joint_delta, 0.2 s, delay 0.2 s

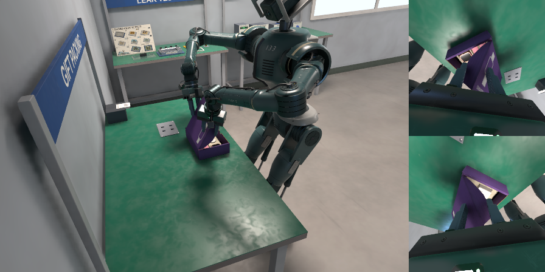R joints 99 39 -112 108 -79 55 115, 426 -82 136, -1 34 -94, -78 -59 -21, 44. L joints 90 48 -100 111 95 -62 114, 423 115 135, 1 -35 -94, 80 -56 22, 44. Torso joints 411. Base. Camera 717 1051 718, -23 -82 -53, -95 31 -6

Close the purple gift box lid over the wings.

R487500462518465456519499 L482505463516464541513499 B500500500
